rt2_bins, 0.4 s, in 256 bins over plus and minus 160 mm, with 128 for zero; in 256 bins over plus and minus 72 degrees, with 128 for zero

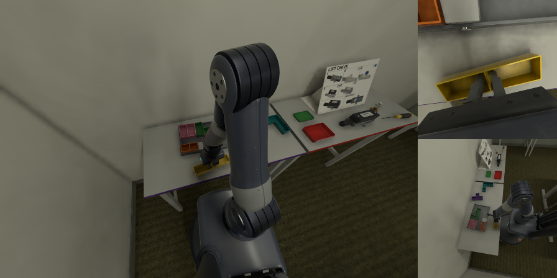R 322 87 25, 0 0 -100, 28 -96 0, 21. Base. Camera 12 144 712, 57 -8 -82, -13 -99 0

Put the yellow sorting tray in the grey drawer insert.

0 128 128 126 128 128 128 255 128 128 128
